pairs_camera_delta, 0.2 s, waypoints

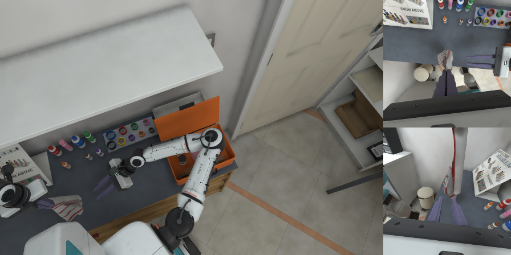R -395 279 1067, -72 62 31, -52 -78 35, 27. L -499 270 883, 0 41 91, 81 -54 24, 2. Base. Camera 1281, -1 -40 -91

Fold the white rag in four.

R: position x=-4 y=-1 z=+4 rotation rx=+0.0 ry=-0.3 rz=+0.7 | L: position x=+4 y=+1 z=+0 rotation rx=+0.0 ry=-3.6 rz=-8.2 grip=+1 | base forward=+0 left=+0 turn_left=+0.0
